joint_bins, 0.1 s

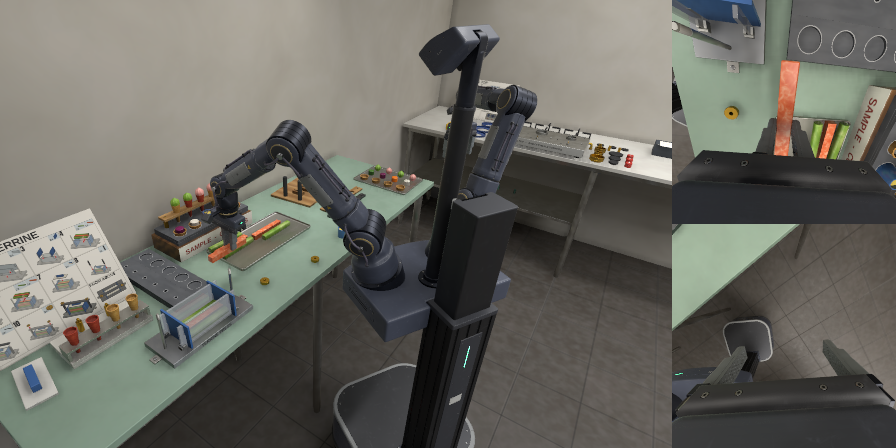R joints 7 5 -11 88 -18 81 -16, 386 -406 315, 0 0 -100, 0 -100 0, 110. L joints 49 21 9 94 -22 51 90, 374 525 131, 5 2 -100, 87 49 6, 20. Torso joints 580. Base. Camera -797 742 888, 77 -40 -50, -44 -90 3

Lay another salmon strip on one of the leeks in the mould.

128 128 128 128 128 128 128 255 139 122 128 129 137 128 111 1 128 128 128 128
